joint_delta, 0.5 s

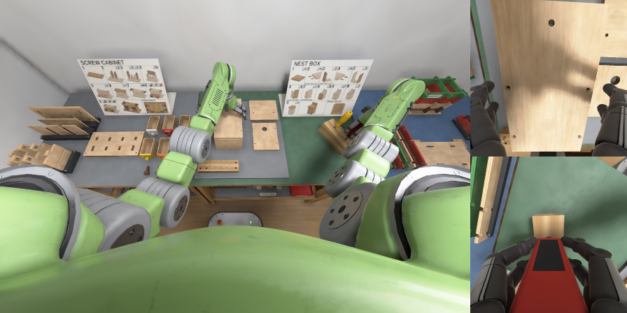R joints 41 47 13 38 138 121 -19, 528 -591 136, 0 0 -100, -45 90 0, 35, tips 19 -24 146, 18 26 146, -18 26 146, -18 -25 146. L joints -16 26 47 23 142 116 -111, 624 33 137, 4 -2 -100, 2 -100 3, 126, tips 19 89 137, 18 -89 137, -18 -89 137, -18 89 137. Torso joints 806. Base. Head 0 65. Camera 96 -3 790, 42 0 -91, 0 -100 0

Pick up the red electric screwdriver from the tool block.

R500500501500499502499485t500541476i500447465m500447465r500551466 L501498522496487524486500t500500500i500500500m500500500r500500499 B500500500
